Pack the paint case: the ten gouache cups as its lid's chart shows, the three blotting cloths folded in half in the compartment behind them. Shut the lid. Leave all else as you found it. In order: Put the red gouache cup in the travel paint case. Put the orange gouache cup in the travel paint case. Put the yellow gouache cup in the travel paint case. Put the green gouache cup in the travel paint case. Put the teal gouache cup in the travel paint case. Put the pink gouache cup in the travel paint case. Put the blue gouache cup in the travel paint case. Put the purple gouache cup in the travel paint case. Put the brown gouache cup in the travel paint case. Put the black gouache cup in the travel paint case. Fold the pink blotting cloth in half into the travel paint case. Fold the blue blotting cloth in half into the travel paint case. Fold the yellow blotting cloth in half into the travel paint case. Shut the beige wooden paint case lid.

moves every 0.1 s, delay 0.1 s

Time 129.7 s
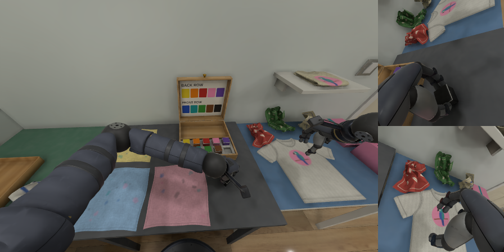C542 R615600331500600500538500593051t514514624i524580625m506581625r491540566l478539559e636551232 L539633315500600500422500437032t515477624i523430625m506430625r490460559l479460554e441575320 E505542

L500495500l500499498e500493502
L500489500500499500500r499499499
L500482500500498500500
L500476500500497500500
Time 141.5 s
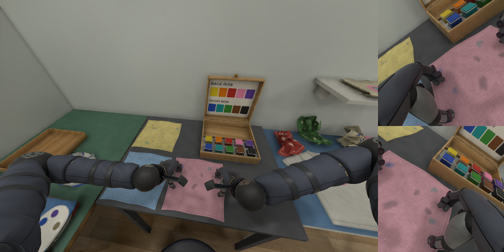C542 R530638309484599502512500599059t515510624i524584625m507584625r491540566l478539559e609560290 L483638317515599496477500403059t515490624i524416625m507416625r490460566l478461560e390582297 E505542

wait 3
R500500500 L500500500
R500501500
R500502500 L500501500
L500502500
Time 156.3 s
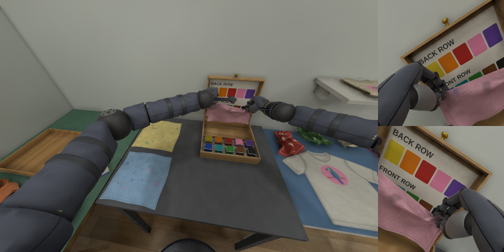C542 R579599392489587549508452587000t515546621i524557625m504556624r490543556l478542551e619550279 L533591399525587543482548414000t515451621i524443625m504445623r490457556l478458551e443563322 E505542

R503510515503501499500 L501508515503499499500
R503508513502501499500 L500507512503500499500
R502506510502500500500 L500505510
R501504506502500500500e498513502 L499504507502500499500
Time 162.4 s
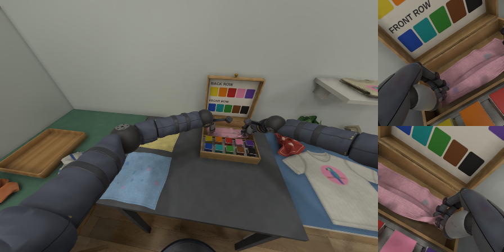C542 R578632377485599507510495599000t515546621i524556625m503556624r490543556l478542551e617559282 L531630382517599502480505402000t516451621i525444626m506445624r490456556l478458551e447576319 E505542

R500498497 L499495496
R500498497 L499496496
L500497496
R499499498 L500497498
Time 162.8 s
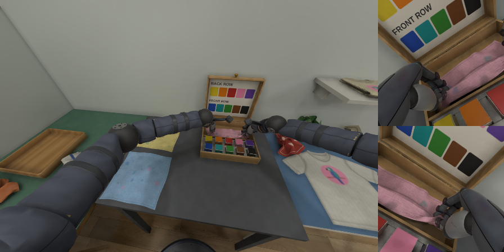C542 R578631376485599507510495599000t515546621i524556625m503556624r490543556l478542551e618558281 L531628381516599502480505402000t516451621i525443626m506445624r490456556l478458551e446575320 E505542

hold
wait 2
Rt503519491i497487495m502490495 Lt500494498i497508497r500501500l501501501
R500500501t502514494i497489496m502492496 Lt499501500i498505498m500503499r500502503
Rt502512495i497490497m501493497 Lt499511502i499500499m500498500r500502507l501503505
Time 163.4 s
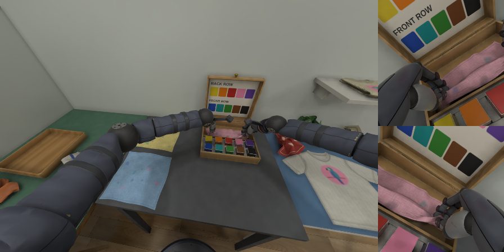C542 R578631376485599507510495599000t516546621i524557625m504556624r490543556l478542551e618558281 L531628380516599502480505402000t516451621i525443626m506445625r490457556l478458551e445575320 E505542

R500500501t500503499i498495498m501496498r500499504l501498502 Lt499514503i499499500m500497501r500502508l501502508
Rt499490502i499502499m501503500r500497508l500499504 L500500501t498516502i499496499m500494500
R500499501t499487503i500504500m501505501r500498506l500498505 Lt499509502r500501503
Rt499484502i500507500m500508501 L500499501t500506500i500494500m500495500r500500502l500500501
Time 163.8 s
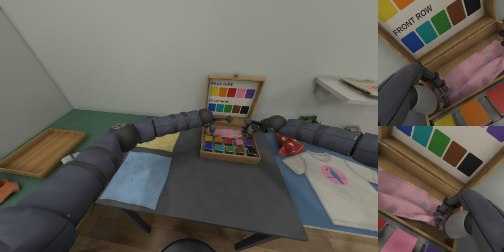C542 R578631376485599507510495599000t516544622i524557625m506557624r490541560l478540553e618558281 L531628381516599502480505402008t515464624i523442626m506441625r490460564l479461558e446575320 E505542

R500499501t500490501m500506501r500500502l500500502 L500499501
Rt500494500i500505500m500504500r500500502l501500502 L500499501t500503499i500496500m500497500
Rt500498500i500502500r500500502 Lt500502500
Rr500500502l500500502
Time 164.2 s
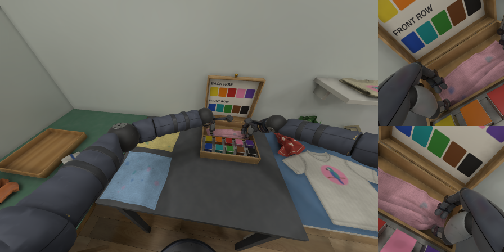C542 R578631377485599507510495599020t515529624i524564625m506565625r490540564l478540557e617558281 L531628381516599502480505402019t515470624i523436625m506436625r490460566l479461559e446575320 E505542

Rl500500502
L500500500
hold
R500500501
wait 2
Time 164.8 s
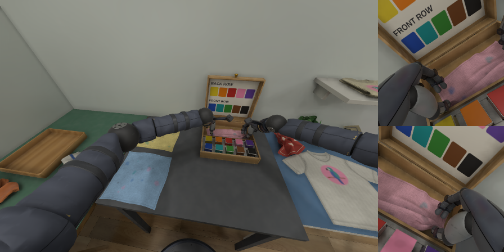C542 R578631377485599507510495599022t515528624i524565625m506565625r490540566l478539559e617558281 L531628381516599502480505402022t515472624i523434625m506435625r490460566l479461559e446575320 E505542

hold
R500497499 L500498500
R500494500i500501500m500501500 L500495501t500501500m500499500
R500490501e500491501 L500491501
R500486501t500499500i500502500m500501500e500489501 L500488501i500499500m500498500
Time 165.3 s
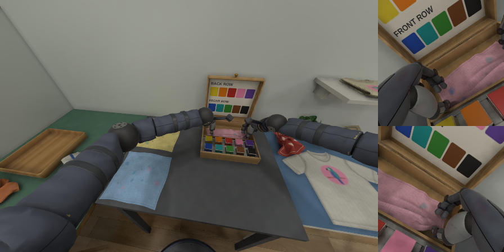C542 R578630377485599507510495599022t515528624i524565625m506566625r490540566l478539559e617558281 L531627381516599502480505402022t515472624i523434625m506435625r490460566l479461559e446574320 E505542

R499481501499500500500i500501500m500501500e500492499 L500485501499500500500t500501500
R499479501t500497500i500502500m500502500e501492498 L499483502t500502500i500497500m500498500
R498478501499500500500 L498481503499500500500t500502500
R496476502498500500500t500496500i500504500m500504500 L496479505499500501500t500505500i500496500m500496500
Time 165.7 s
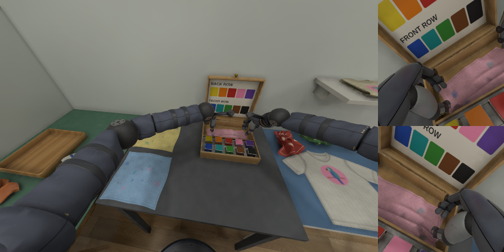C542 R578622378485599506510496599026t515526624i524567625m506567625r490540566l478539559e618552281 L531620382516599501480504402026t515473624i523432625m506432625r490460566l479461559e446570321 E505542

R492473505 L493476508498500501500
R489473506498500500500t500497500i500503500m500503500 L490476509t500504500i500496500m500496500e496485502
R489475505t500496500i500503500m500503500 L489478509498500500500t500503500m500497500e495484502
R490478504498500500500i500503500m500503500 L490482508t501503500i500497500m500497500
